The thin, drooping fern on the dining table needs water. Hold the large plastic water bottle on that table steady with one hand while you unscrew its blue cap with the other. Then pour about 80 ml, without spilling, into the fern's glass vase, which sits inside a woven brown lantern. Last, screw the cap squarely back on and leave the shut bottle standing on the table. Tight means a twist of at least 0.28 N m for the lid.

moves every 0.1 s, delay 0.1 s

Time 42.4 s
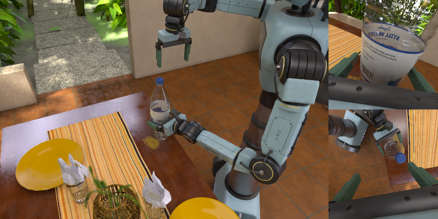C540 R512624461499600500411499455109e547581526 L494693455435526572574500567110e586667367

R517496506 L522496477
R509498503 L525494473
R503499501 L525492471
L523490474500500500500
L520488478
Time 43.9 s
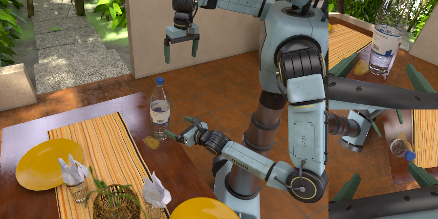C540 R517622463500600500411500455109e548581529 L512685436435526572574500567110e603658347

hold
hold
hold
hold
hold
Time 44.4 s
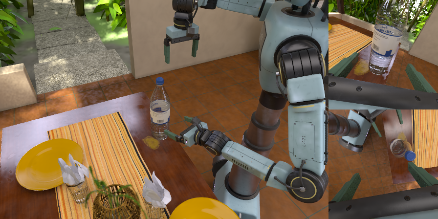C540 R517622463500600500411500455109e548581529 L512685436435526572574500567110e603658347

hold
hold
hold
hold
hold
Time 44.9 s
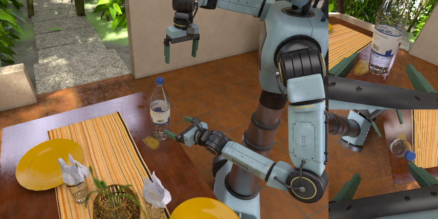C540 R517622463500600500411500455109e548581529 L512685436435526572574500567110e603658347

done
